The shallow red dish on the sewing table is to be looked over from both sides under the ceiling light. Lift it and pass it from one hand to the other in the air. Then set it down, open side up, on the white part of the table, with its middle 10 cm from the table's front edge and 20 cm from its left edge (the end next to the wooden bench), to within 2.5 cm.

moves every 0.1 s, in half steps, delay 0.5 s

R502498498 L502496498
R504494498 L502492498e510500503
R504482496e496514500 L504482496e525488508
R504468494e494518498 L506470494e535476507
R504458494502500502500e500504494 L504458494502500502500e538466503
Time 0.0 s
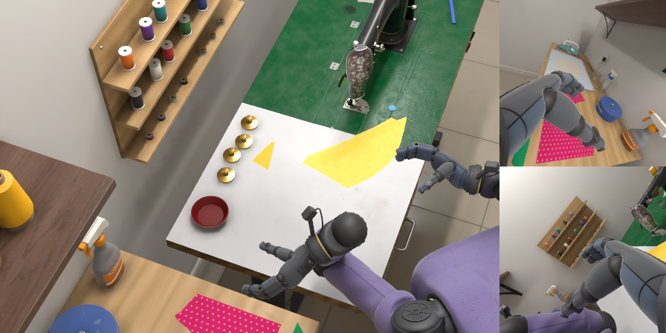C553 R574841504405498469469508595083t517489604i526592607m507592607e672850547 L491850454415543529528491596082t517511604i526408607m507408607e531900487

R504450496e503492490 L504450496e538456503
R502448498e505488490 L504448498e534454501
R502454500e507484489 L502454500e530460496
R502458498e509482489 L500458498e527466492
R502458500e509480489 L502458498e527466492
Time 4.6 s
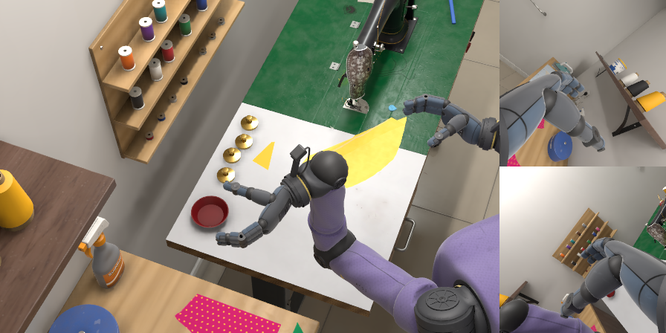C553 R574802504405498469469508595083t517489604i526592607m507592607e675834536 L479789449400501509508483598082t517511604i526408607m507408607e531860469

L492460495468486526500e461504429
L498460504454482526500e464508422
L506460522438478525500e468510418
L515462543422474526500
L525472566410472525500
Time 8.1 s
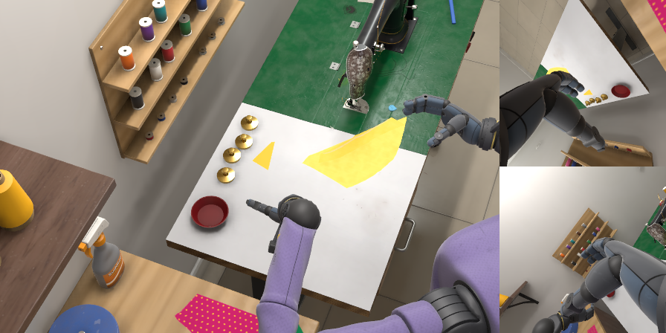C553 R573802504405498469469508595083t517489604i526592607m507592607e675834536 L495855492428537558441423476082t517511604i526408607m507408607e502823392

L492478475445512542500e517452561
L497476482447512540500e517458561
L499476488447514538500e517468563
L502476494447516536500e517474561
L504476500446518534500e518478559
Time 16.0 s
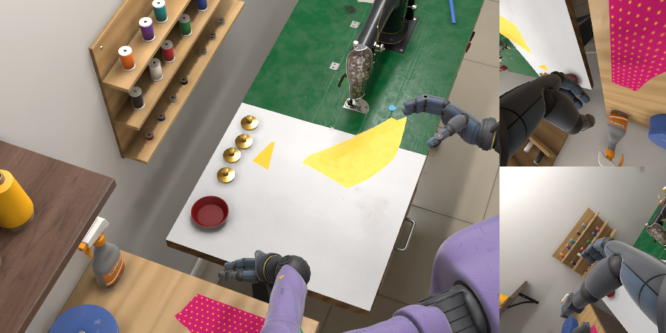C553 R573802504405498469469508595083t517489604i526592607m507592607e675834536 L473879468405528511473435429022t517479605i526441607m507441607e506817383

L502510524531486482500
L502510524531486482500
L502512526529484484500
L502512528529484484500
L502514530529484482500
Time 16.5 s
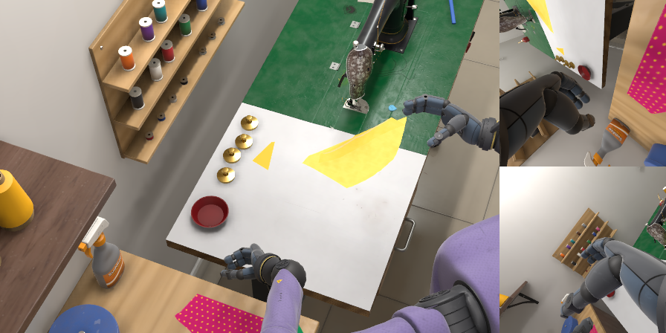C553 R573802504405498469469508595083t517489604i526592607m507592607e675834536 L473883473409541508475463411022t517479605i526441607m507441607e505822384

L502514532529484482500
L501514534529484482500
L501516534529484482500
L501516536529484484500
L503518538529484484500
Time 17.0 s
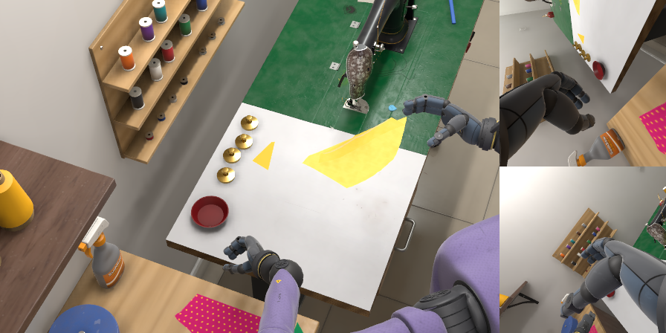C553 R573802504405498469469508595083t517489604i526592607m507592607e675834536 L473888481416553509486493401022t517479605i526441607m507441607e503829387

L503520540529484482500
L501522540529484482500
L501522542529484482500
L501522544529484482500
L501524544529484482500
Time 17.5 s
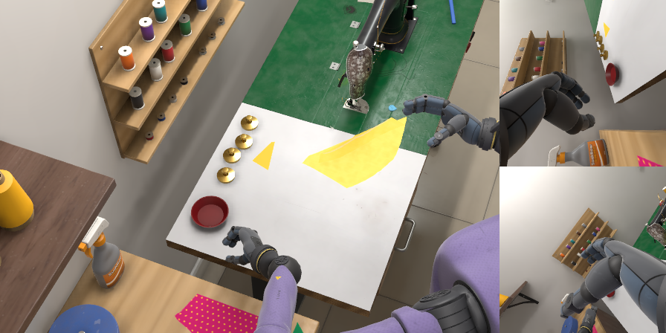C553 R573802504405498469469508595083t517489604i526592607m507592607e675834536 L473893491424564512502522402022t517479605i526441607m507441607e502840393

L501524544529484484500
L501526546529482484500e518554547
L502526548527482482500
L502524548527484482500
L501524546529484482500
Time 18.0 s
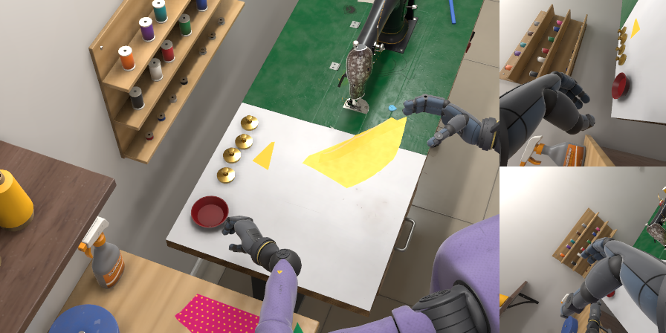C553 R573802504405498469469508595083t517489604i526592607m507592607e675834536 L473900503434573521523545414022t517479605i526441607m507441607e503854402

L503524544527486484500
L503520540523486486500
L502514530517490489500
L504508520511494491500
L503502510508496495500
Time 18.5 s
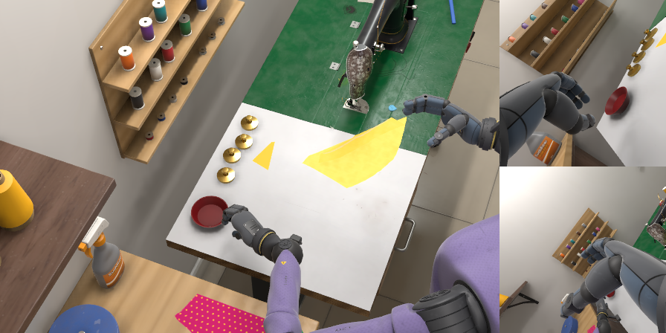C553 R573802504405498469469508595083t517489604i526592607m507592607e675834536 L473909517443577531545560434022t517479605i526441607m507441607e508869414

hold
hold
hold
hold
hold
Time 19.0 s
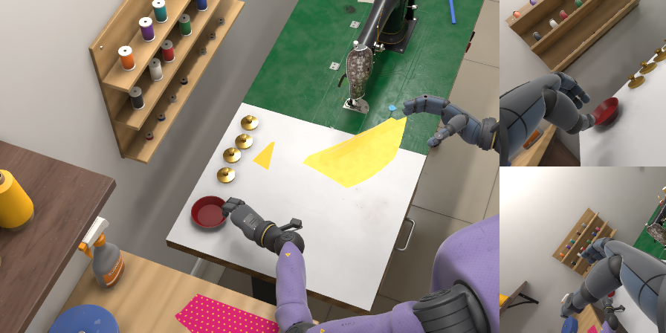C553 R573802504405498469469508595083t517489604i526592607m507592607e675834536 L473915527450577539559564451022t517479605i526441607m507441607e515878424

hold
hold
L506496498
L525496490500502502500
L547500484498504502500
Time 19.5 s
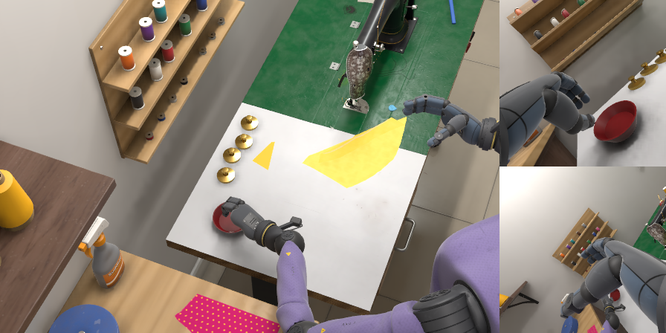C553 R573802504405498469469508595083t517489604i526592607m507592607e675834536 L473915527450577540560564453022t517479605i526441607m507441607e515879425

L557518486498506500500
L556538492500506500500e514518497
L528548504500504500500
L499546514
L487532515
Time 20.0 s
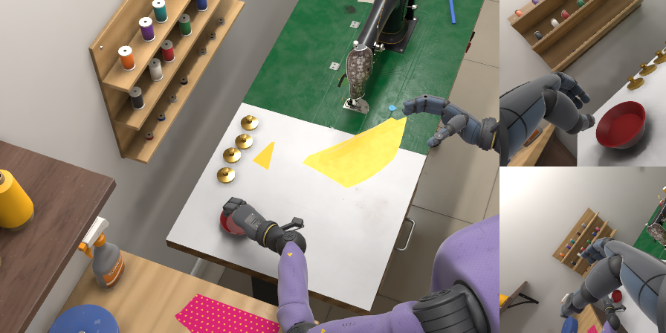C553 R573802504405498469469508595083t517489604i526592607m507592607e675834536 L475915527450576540560565452022t517479605i526441607m507441607e515879423

L489518511
L496506504
hold
L502498498
hold
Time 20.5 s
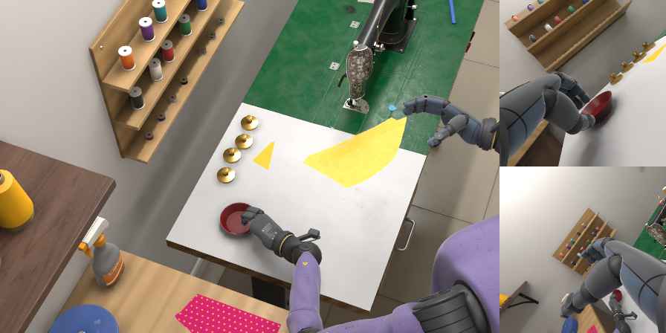C553 R573802504405498469469508595083t517489604i526592607m507592607e675834536 L484925527451577542558564449022t517479605i526441607m507441607e519883424

R504500500502500498500t500505501i500494500m500494500 Lt500495500i500505500m500505500
R504506502503496492500t500511501i500488500m500488500 L504498498
R502516506507492485500i500488500m500488500 L506498498i500506500m500506500
R503528510512490479500t500513500i500488500m500488500 L508500497t500496500i500506500m500506500
R503536512516486475500t500512500i500488500m500488500 L508500497i500505500m500505500
R501542514518482475500t500513500i500488500m500488500 L508500497t500497500i500506500m500506500
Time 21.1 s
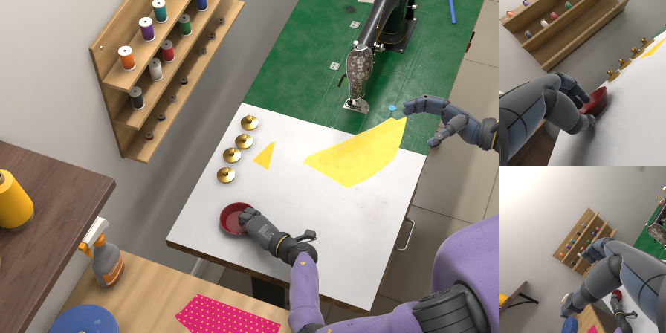C553 R573802504405498469469508595083t517489604i526592607m507592607e675834536 L482928528451577542558564450022t517479605i526441607m507441607e521884426

R501544516520480476500t500514500i500488500m500488500 L508500497t499496500i500506500m500506500
R501548516523478480500t500502500i500498500m500498500 L508500497i500505500m500505500
R499550518525478482500t500509499i500495499m500497499 Lt499500500i500501499m500501499
R500554520525478486500t500502500i500495500m500495500 Lt501489496i500508495m500504497
R500554520527478488500t500503500i500495500m500495500 L502498500t503477490i500516490m500509495
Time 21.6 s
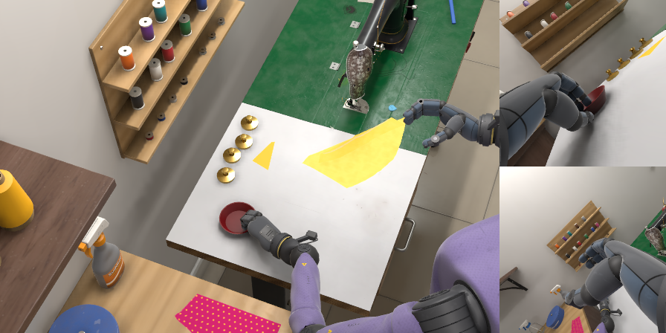C553 R573809506409516462462505592055t517505605i526576607m507576607e680830537 L483929528451577542558564449008t517473605i526449607m507449607e521885426

R498556520529478492500i500498500m500498500 L504486500500502500500t504470484i500521487m500512494
R498556520530478496500t501513498i500492498m500496499 L508468497500504500500t504471485
R498558520530478500500t500502500i500498500m500498500 L517454493502512502500
R498556520530478502500t500508498i500493498m500496499 L529446490502522502500
R497558518530480504500t499496501i500501501m500501501 L545444487502530500500m500512494e465462461
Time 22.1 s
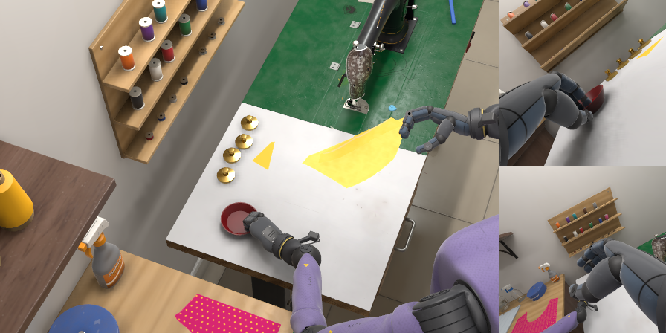C553 R573824511423541451444494583032t517517605i526565606m507565606e688828538 L485930527451577542558564450002t517470605i526453607m507453607e521885425

R497556518531482506500 L559444486502534500500
R498556520533482508500 L569450483502536502500
R498554520533482508500 L575458482502538502500
R497554516531482508500i500501500m500501500 L575464482502538502500
R495554516531484510500 L575468482502536500500
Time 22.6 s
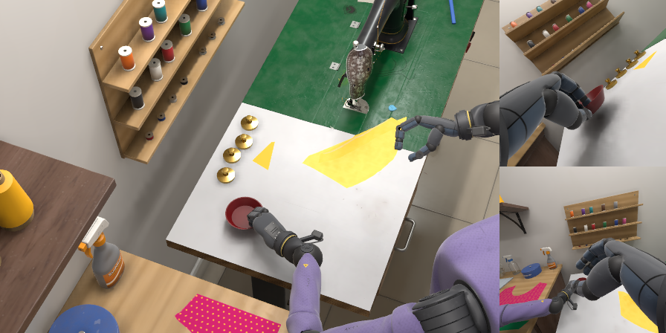C553 R572841517436558450428475564021t517523605i526559606m507559606e691828538 L488921527455576547552565445000t517468605i526454606m507454606e517882420

R495556516533486510500 L579472480502536500500
R495556516533486510500 L579474482502536502500
R493558517533486510500 L579478482502536500500e491482489
R491558515533486510500 L579480482502536500500e493484492
R489560513533486508500 L573484482502534500500e498494494
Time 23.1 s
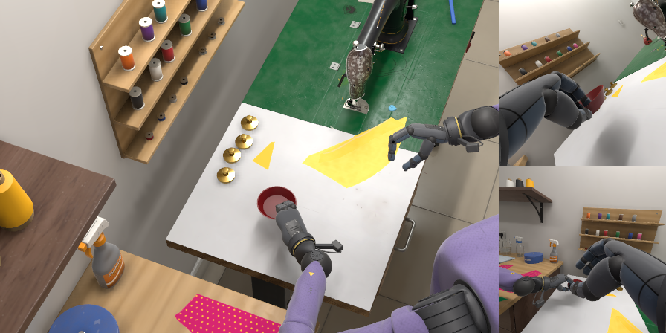C553 R571857523440567457421454540025t516520606i526560607m507560607e689827538 L507909523473575560530566431000t517468605i526454606m507454606e510872409

R487560511533486508500 L567488485502530500500e500500496
R485558509531488506500 L551492488502524500500e502504500
R484552505528488504500 L537494491502518500500e502504502
R486540499522490502500 L520496495
R488528497514494501500 L508496497
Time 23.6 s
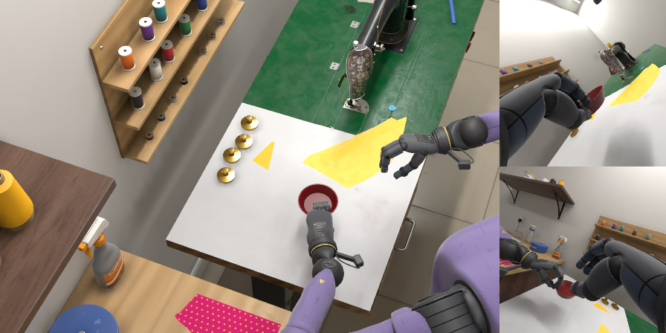C553 R568874529438573471422438512026t516520606i526561607m507561607e683833538 L529903518495574567505567426000t517468605i526454606m507454606e507866404

R494512498
R502500498502500500500
R504496498
hold
hold
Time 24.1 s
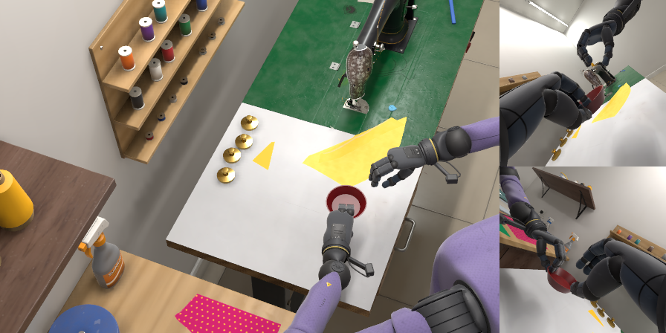C553 R563890531437576483425435485026t516520606i526561607m507561607e674841535 L542902515508573568491568428000t517468605i526454606m507454606e507866403

hold
R504496498
R506494498
hold
Lt505472485
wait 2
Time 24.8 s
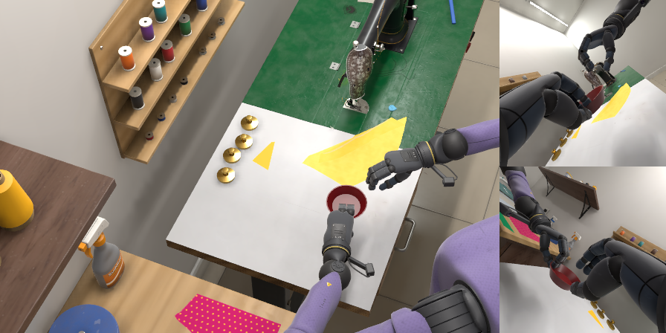C553 R562891531438577485426436482026t516520606i526561607m507561607e672841535 L542902515508573568491568428000t517468605i526454606m507454606e507866403

R489514493504500500500
R475532486508498499500
R469540484508498499500
R471538488506500498500t501506500i500495500m500495500
R479528492
R488516495i500495500m500495500
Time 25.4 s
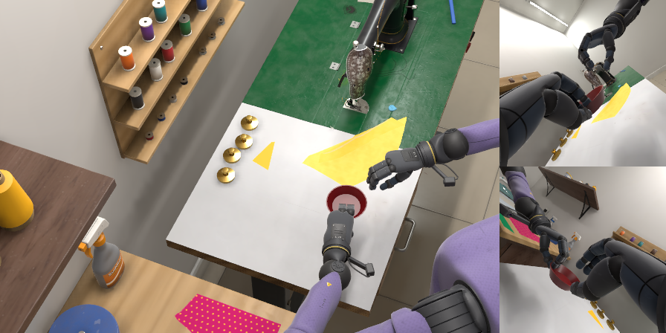C553 R562891531437577486425436482026t516520606i526561607m507561607e673841535 L542902515508573568491568428000t517468605i526454606m507454606e507866403

R496506498t500505500i500494500m500494500
Rt500504500i500495500m500495500
R504498498t500504500i500495500m500495500
Rt500505500i500494500m500494500
Rt500505500i500495500m500495500
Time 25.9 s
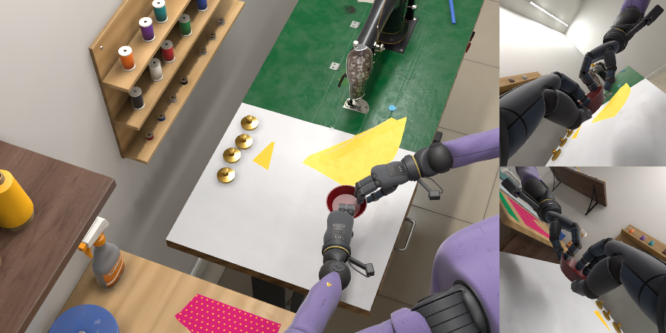C553 R555901528439578489425438478017t517524606i526557607m507557607e663848530 L542902515508573568491568428000t517468605i526454606m507454606e507866403

Rt500505500i500494500m500494500
Rt500503499i500498499m500499499
Rt501515494i500491495m500496497
Rt503526487i500484490m500492495
Rt504530483i500481487m500490494
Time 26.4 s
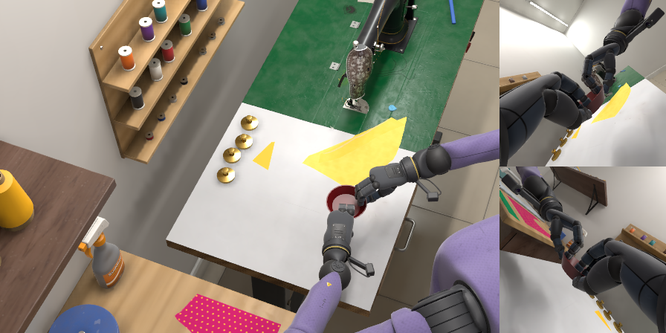C553 R554902528439578489425438478004t517530606i526549607m507549607e662849529 L542902515508573568491568428000t517468605i526454606m507454606e507866403

Ri500481488 Lt504478491i500516491m500509496
Ri500480487m500489494 Lt501492498i500506498m500503499
Rt504528485 Lt500501500i500499500m500499500
Lt500503500i500497500m500497500
Lt500504499i500495499m500495499
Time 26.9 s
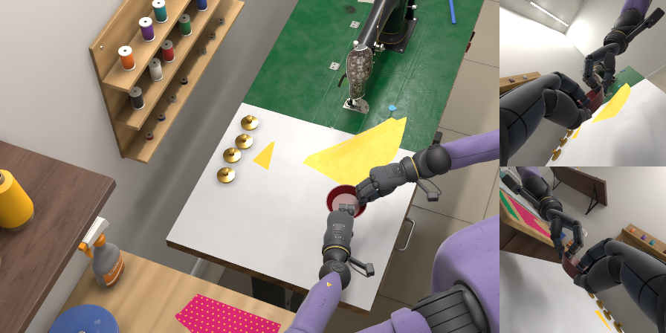C553 R554902528439578489425438478000t517534605i526547606m507547606e662849529 L542902515508573568491568428000t517468605i526454606m507454606e507866403

Lt500506500i500492500m500492500
Lm500494500
Lt500501500i500496500
L502496498t500501501i500497500m500497500
L501490492
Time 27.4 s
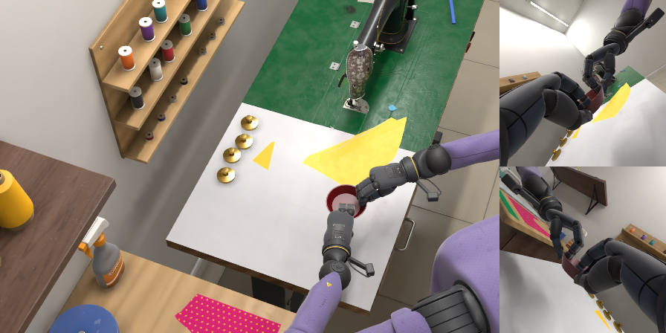C553 R554902528439578489425438478000t517534605i526546606m507546606e662849529 L542902515508573568491568428004t517471605i526452607m507452607e507866403

R504498498 L501480484t500506500i500494500m500494500
R514506495500504502500 L500462474t500508500i500492500m500492500
R523520492498508502500 L497446466t500505500i500495500m500495500
R531542490496512500500 L499434464t500513500i500487500m500487500
R533564487496516500500 L499426466
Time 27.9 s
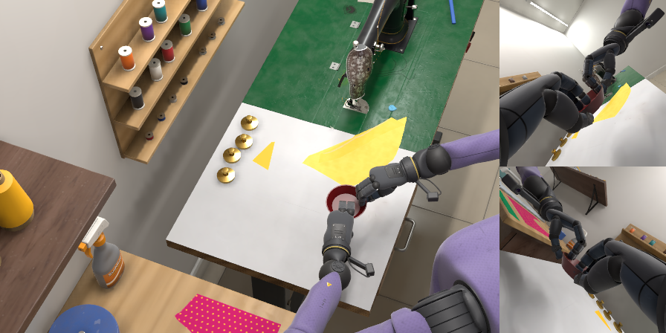C553 R554902528439578489425438478000t517534605i526546606m507546606e662849529 L542902515508573568491568428016t517476605i526444606m507444606e507866403

R527574490496518502500 L498422472
R519574493496518502500 L498422478i500497500m500497500
R512566495496516502500 L501434486
R508554497496512502500 L501452492500502502500
R504536498498506500500 L502474496
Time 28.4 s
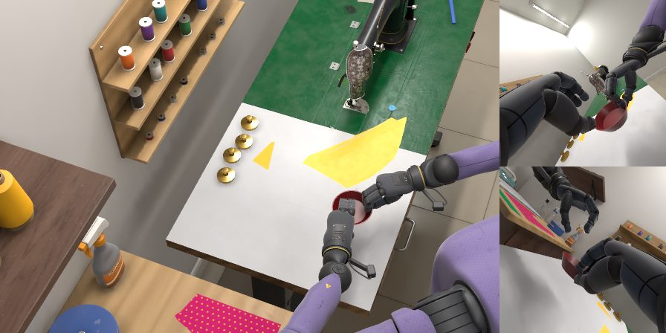C553 R559910526438578492424437485000t517534605i526546606m507546606e668856530 L541889507508573568491568427037t517486606i526433607m507433607e504855397

R504522498500502500500
R502512498
R502508498 L502498498
hold
hold
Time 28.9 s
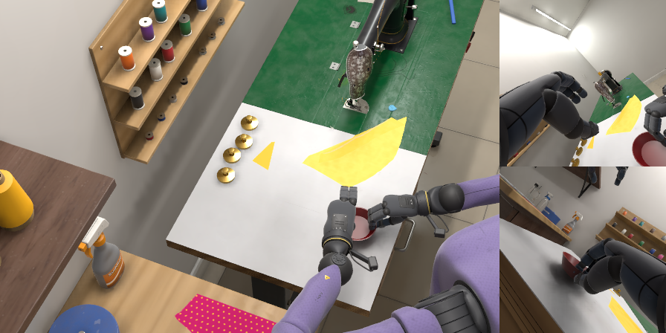C553 R562928525436577497423436498000t517534605i526546606m507546606e674876521 L540872503508573568490568427049t517492605i526427607m507427607e502839392

hold
Rt502515494i500489495m500494498
Rt501500500i500500499m500500499
Rt500498500i500502500m500502500
Rt500496500i500504500m500504500
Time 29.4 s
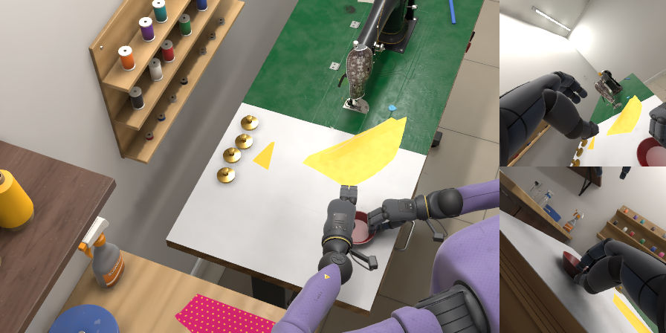C553 R562931525436577498423436498000t517534605i526546606m507546606e673878519 L540872503508573568490568428049t517492605i526427607m507427607e502838392

R504498500t500494500i500506500m500506500
Rt500493500i500506500m500506500
Rt499492501m500504500
Rt499492501i500501500
R506496500t499488501i500503500m500503500
R514488499t499488502
R526474500t500480501i500509500m500509500
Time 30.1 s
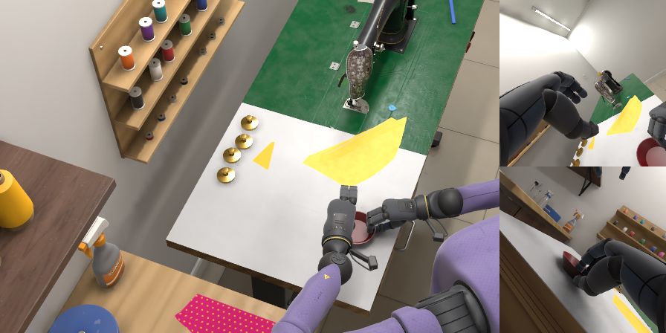C553 R562931525436577498423436498005t517531604i526552606m507552606e673878519 L540872503508573568490568428049t517492605i526427607m507427607e502838392

R538460499t500482500
R546448499t500488500i500511500m500511500
R554442500t500494500i500511500m500511500
R560442501t500498500
R564442499
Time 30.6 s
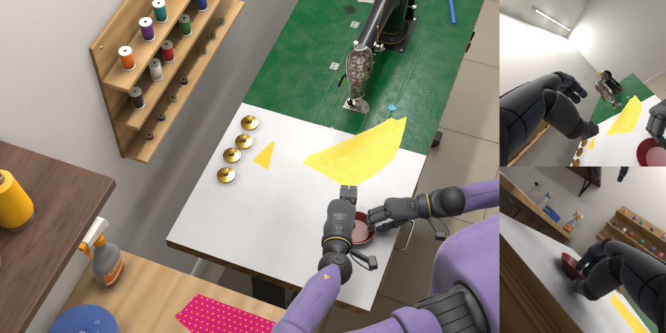C553 R564929525436577498423436498019t516522605i526557606m507557606e674878520 L540872503508573568490568428049t517492605i526427607m507427607e502838392

R556450500
R544462499
R528476500
R512488499
Rt500501500
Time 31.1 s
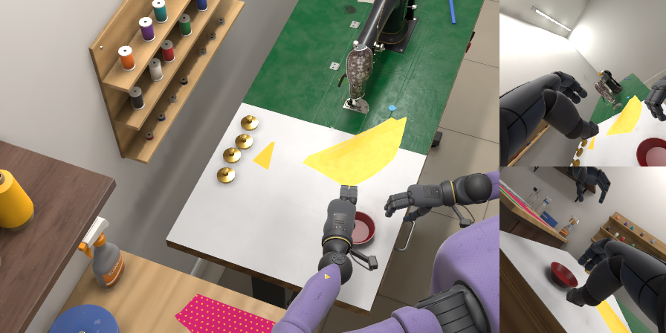C553 R578915526436577498423436498049t517507605i526572606m507572606e692875525 L540872503508573568490568428049t517492605i526427607m507427607e502838392

hold
hold
hold
hold
hold
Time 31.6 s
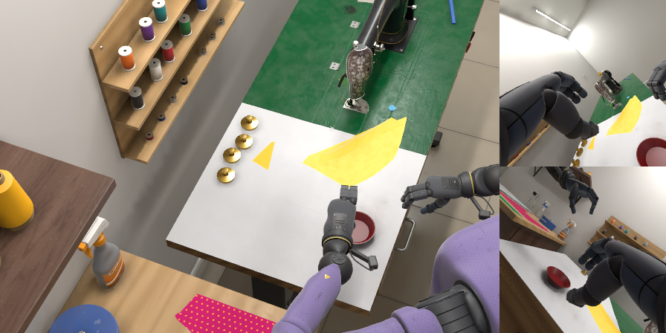C553 R586908526436577498423436498050t517507605i526573606m507573606e703871528 L540872503508573568490568428049t517492605i526427607m507427607e502838392

hold
hold
hold
hold
hold
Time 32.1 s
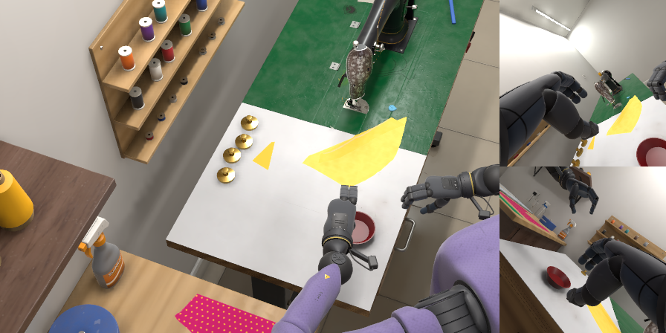C553 R586908526436577498423436498049t517508605i526573606m507573606e703871528 L540872503508573568490568428049t517492605i526427607m507427607e502838392

hold
hold
hold
hold
hold
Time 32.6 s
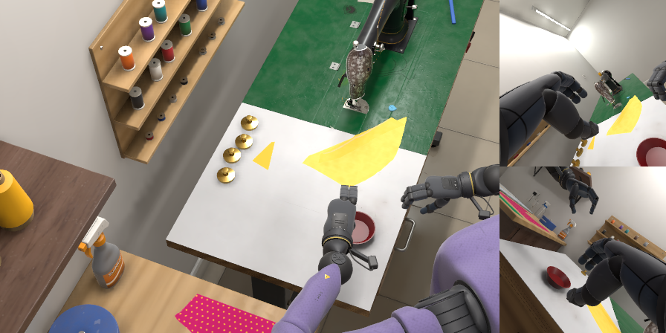C553 R586908526436577498423436498049t517508605i526573606m507573606e703871528 L540872503508573568490568428049t517492605i526427607m507427607e502838392

done
